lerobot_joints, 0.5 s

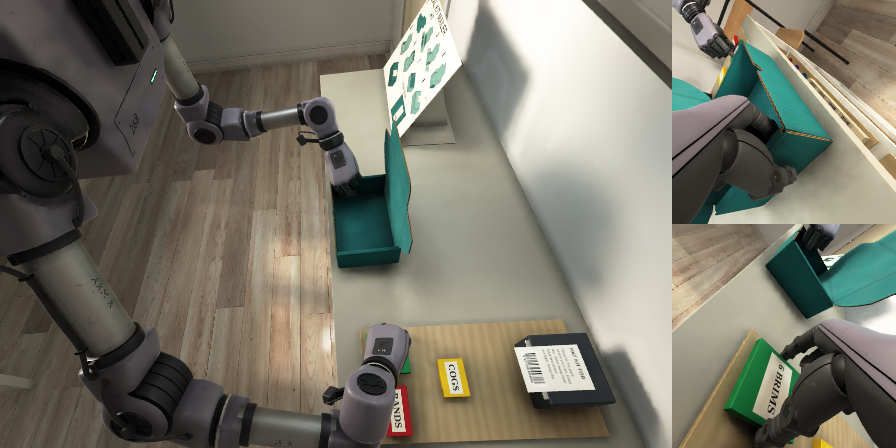R joints 4 34 72 -102 69 68, 454 -335 822, 31 1 -95, 12 99 5, 54, tips 14 0 126, 25 95 127, 5 43 69, -11 40 61, -27 37 55. L joints -4 4 101 -144 77 83, 407 108 830, 35 10 -93, -4 100 9, 4, tips 14 -38 123, 21 -57 124, 5 -57 124, -12 -44 55, -28 -40 50. Torso joints 673. Base. Camera 389 -488 1559, -3 55 -83, 100 -6 -8
{"right_j1.pos": 3.5, "right_j2.pos": 33.7, "right_j3.pos": 71.8, "right_j4.pos": -101.6, "right_j5.pos": 69.4, "right_j6.pos": 68.4, "right_grip.pos": 56, "right_thumb_x.pos": 13.9, "right_thumb_y.pos": 0.1, "right_thumb_z.pos": 125.8, "right_index_x.pos": 24.8, "right_index_y.pos": 94.7, "right_index_z.pos": 127.2, "right_middle_x.pos": 5.0, "right_middle_y.pos": 43.5, "right_middle_z.pos": 68.8, "right_ring_x.pos": -11.4, "right_ring_y.pos": 40.2, "right_ring_z.pos": 60.8, "right_little_x.pos": -27.1, "right_little_y.pos": 37.3, "right_little_z.pos": 55.0, "left_j1.pos": -4.5, "left_j2.pos": 4.1, "left_j3.pos": 100.7, "left_j4.pos": -144.0, "left_j5.pos": 77.5, "left_j6.pos": 83.4, "left_grip.pos": 4, "left_thumb_x.pos": 13.7, "left_thumb_y.pos": -38.2, "left_thumb_z.pos": 123.5, "left_index_x.pos": 21.4, "left_index_y.pos": -57.0, "left_index_z.pos": 123.7, "left_middle_x.pos": 5.0, "left_middle_y.pos": -56.7, "left_middle_z.pos": 124.1, "left_ring_x.pos": -11.9, "left_ring_y.pos": -43.6, "left_ring_z.pos": 54.9, "left_little_x.pos": -27.8, "left_little_y.pos": -40.2, "left_little_z.pos": 50.4, "t1.pos": 672.6, "forward.pos": 0.0, "left.pos": 0.0, "turn_left.pos": 0.0}

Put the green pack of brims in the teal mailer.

{"right_j1.pos": 2.6, "right_j2.pos": 36.2, "right_j3.pos": 81.0, "right_j4.pos": -102.1, "right_j5.pos": 71.2, "right_j6.pos": 77.1, "right_grip.pos": 41, "right_thumb_x.pos": 16.1, "right_thumb_y.pos": 10.6, "right_thumb_z.pos": 127.1, "right_index_x.pos": 23.9, "right_index_y.pos": 85.3, "right_index_z.pos": 128.4, "right_middle_x.pos": 5.0, "right_middle_y.pos": 43.5, "right_middle_z.pos": 63.4, "right_ring_x.pos": -11.5, "right_ring_y.pos": 41.3, "right_ring_z.pos": 56.9, "right_little_x.pos": -27.1, "right_little_y.pos": 38.4, "right_little_z.pos": 52.0, "left_j1.pos": -4.6, "left_j2.pos": 4.3, "left_j3.pos": 99.3, "left_j4.pos": -143.9, "left_j5.pos": 76.7, "left_j6.pos": 82.9, "left_grip.pos": 0, "left_thumb_x.pos": 18.1, "left_thumb_y.pos": -62.7, "left_thumb_z.pos": 112.7, "left_index_x.pos": 20.3, "left_index_y.pos": -48.5, "left_index_z.pos": 120.6, "left_middle_x.pos": 5.0, "left_middle_y.pos": -45.5, "left_middle_z.pos": 119.6, "left_ring_x.pos": -11.7, "left_ring_y.pos": -43.4, "left_ring_z.pos": 55.4, "left_little_x.pos": -27.8, "left_little_y.pos": -40.2, "left_little_z.pos": 50.3, "t1.pos": 672.0, "forward.pos": 0.0, "left.pos": 0.0, "turn_left.pos": 0.0}
